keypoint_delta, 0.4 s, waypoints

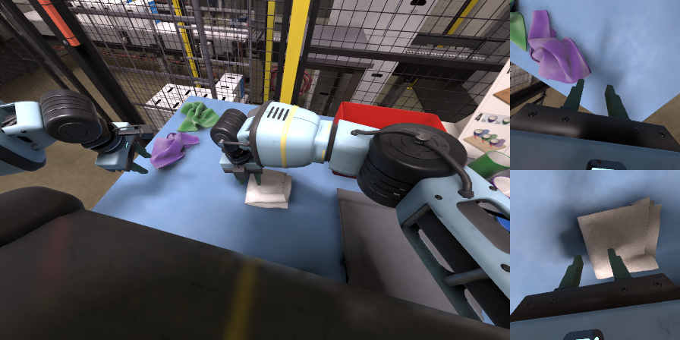R -16 461 287, 18 98 -3, 97 -19 -15, 46. L -326 395 307, 1 97 26, 2 26 -97, 39. Base. Head 14 54. Camera 501, 0 81 58, 100 0 0

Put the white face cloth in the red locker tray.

R500520500510497498492500501 L500500500501499504501501496 B500500500
